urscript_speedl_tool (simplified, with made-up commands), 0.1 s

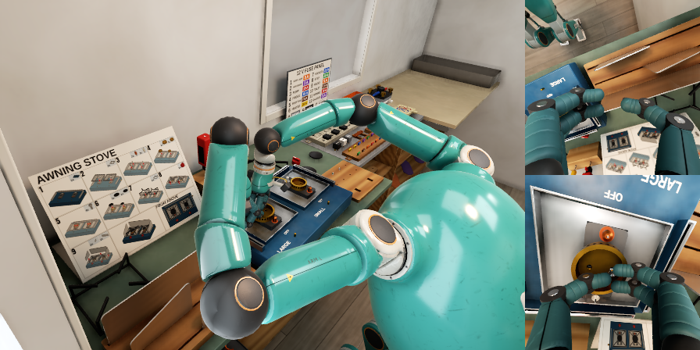R 21 659 790, -6 99 -8, -38 -10 -92, 0, tips 0 -10 129, 12 9 131, -12 5 129. L -47 528 572, 0 100 0, -90 0 -43, 20, tips 0 19 129, 12 -18 131, -12 -18 131. Base. Camera 752, 3 55 83, 100 -5 0

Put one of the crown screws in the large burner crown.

right: speedl(in_tool([0.000, 0.000, 0.000, 0.00, 0.00, 0.00]), a=5)
right: rq_move(247)
right: set_thumb([0.000, -0.020, 0.000])
right: set_index([0.000, 0.015, -0.004])
right: set_middle([0.000, 0.015, -0.002])
left: speedl(in_tool([0.000, 0.000, 0.000, 0.00, 0.00, 0.00]), a=5)
left: rq_move(214)
left: set_thumb([0.000, 0.000, 0.000])
left: set_index([0.000, 0.000, 0.000])
left: set_middle([0.000, 0.000, 0.000])
set_base([0.000, 0.000, 0.00])
